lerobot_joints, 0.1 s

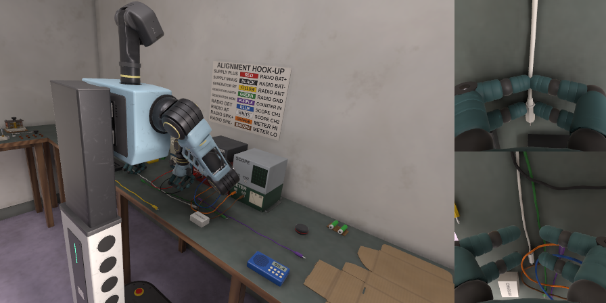R joints 34 16 -75 108 38 -101 79, 302 10 839, 0 -1 -100, 100 0 0, 19, tips 19 -18 109, 19 18 109, -19 18 109, -19 -18 109. L joints 48 84 -97 108 65 -47 36, 305 406 770, 1 0 -100, -100 -2 -1, 0, tips 19 6 107, 19 -6 107, -19 -11 107, -19 11 106. Torso joints 760. Base. Camera -402 -761 1403, 76 57 -32, 62 -78 10
{"right_j1.pos": 34.3, "right_j2.pos": 15.7, "right_j3.pos": -74.8, "right_j4.pos": 107.6, "right_j5.pos": 37.8, "right_j6.pos": -100.6, "right_j7.pos": 79.4, "right_grip.pos": 17, "right_thumb_x.pos": 18.6, "right_thumb_y.pos": -17.7, "right_thumb_z.pos": 109.1, "right_index_x.pos": 18.6, "right_index_y.pos": 17.6, "right_index_z.pos": 108.9, "right_middle_x.pos": -18.6, "right_middle_y.pos": 17.8, "right_middle_z.pos": 108.8, "right_ring_x.pos": -18.6, "right_ring_y.pos": -17.9, "right_ring_z.pos": 109.1, "left_j1.pos": 48.3, "left_j2.pos": 83.6, "left_j3.pos": -96.6, "left_j4.pos": 107.9, "left_j5.pos": 65.4, "left_j6.pos": -46.5, "left_j7.pos": 35.7, "left_grip.pos": 0, "left_thumb_x.pos": 18.6, "left_thumb_y.pos": 5.5, "left_thumb_z.pos": 106.7, "left_index_x.pos": 18.6, "left_index_y.pos": -6.0, "left_index_z.pos": 106.7, "left_middle_x.pos": -18.6, "left_middle_y.pos": -10.8, "left_middle_z.pos": 106.6, "left_ring_x.pos": -18.6, "left_ring_y.pos": 10.8, "left_ring_z.pos": 106.5, "t1.pos": 760.1, "forward.pos": 0.0, "left.pos": 0.0, "turn_left.pos": 0.0}

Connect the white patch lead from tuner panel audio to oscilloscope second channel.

{"right_j1.pos": 34.3, "right_j2.pos": 15.6, "right_j3.pos": -74.8, "right_j4.pos": 107.7, "right_j5.pos": 37.8, "right_j6.pos": -100.7, "right_j7.pos": 79.5, "right_grip.pos": 17, "right_thumb_x.pos": 18.6, "right_thumb_y.pos": -18.2, "right_thumb_z.pos": 108.9, "right_index_x.pos": 18.6, "right_index_y.pos": 17.8, "right_index_z.pos": 108.8, "right_middle_x.pos": -18.6, "right_middle_y.pos": 18.5, "right_middle_z.pos": 109.3, "right_ring_x.pos": -18.6, "right_ring_y.pos": -18.3, "right_ring_z.pos": 109.2, "left_j1.pos": 48.7, "left_j2.pos": 84.6, "left_j3.pos": -96.2, "left_j4.pos": 109.1, "left_j5.pos": 65.7, "left_j6.pos": -47.4, "left_j7.pos": 35.5, "left_grip.pos": 0, "left_thumb_x.pos": 18.5, "left_thumb_y.pos": -0.7, "left_thumb_z.pos": 102.5, "left_index_x.pos": 18.6, "left_index_y.pos": 5.7, "left_index_z.pos": 97.9, "left_middle_x.pos": -18.6, "left_middle_y.pos": 1.7, "left_middle_z.pos": 98.6, "left_ring_x.pos": -18.6, "left_ring_y.pos": -0.8, "left_ring_z.pos": 99.0, "t1.pos": 759.8, "forward.pos": 0.2, "left.pos": 0.0, "turn_left.pos": 0.0}
